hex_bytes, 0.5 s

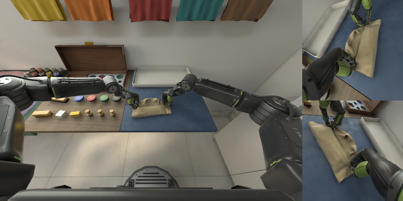R 99 505 404, 0 98 -21, -62 16 77, 0, tips 16 44 122, 21 58 125, 4 56 125, -12 56 122, -28 58 109. L -107 508 387, 0 98 -21, -67 -15 -73, 0, tips 15 -44 123, 21 -56 125, 4 -55 125, -13 -53 122, -28 -55 109. Base. Head 0 49. Camera 1324, 0 75 66, 100 0 0

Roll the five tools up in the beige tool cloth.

7F98097FE800800800D537FA7AA81080383280980081D80380081C7FE8018387FE800800800800800800D057FD86D80F8027B780C8017AB8078007B87FF8057CC7FF800800800800800
